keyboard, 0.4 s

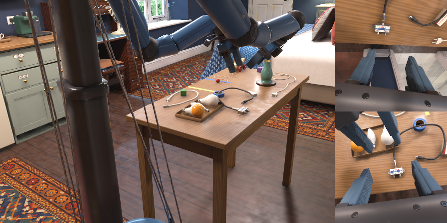R 345 325 1286, -51 77 39, 60 0 80, 72. L 275 346 1324, 35 94 3, 59 -24 77, 56. Base. Camera 559, -2 38 93, 100 5 0

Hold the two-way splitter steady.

R> f42 L> f42
